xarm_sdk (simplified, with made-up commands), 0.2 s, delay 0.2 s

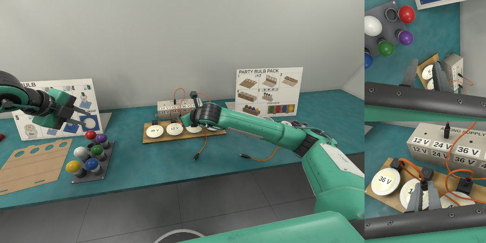R 631 -85 101, 67 41 -62, 52 -86 -1, 11. L 553 293 219, 49 -24 -84, 72 -43 54, 28. Base. Camera 137 -12 540, 73 -11 -68, -15 -99 0
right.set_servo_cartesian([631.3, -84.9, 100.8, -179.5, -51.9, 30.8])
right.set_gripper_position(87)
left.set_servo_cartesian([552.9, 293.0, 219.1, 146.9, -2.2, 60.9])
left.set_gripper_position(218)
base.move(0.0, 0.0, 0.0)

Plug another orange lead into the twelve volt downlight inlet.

right.set_servo_cartesian([631.4, -86.9, 100.3, -179.8, -51.8, 31.0])
right.set_gripper_position(0)
left.set_servo_cartesian([553.2, 293.3, 218.8, 146.9, -2.2, 60.9])
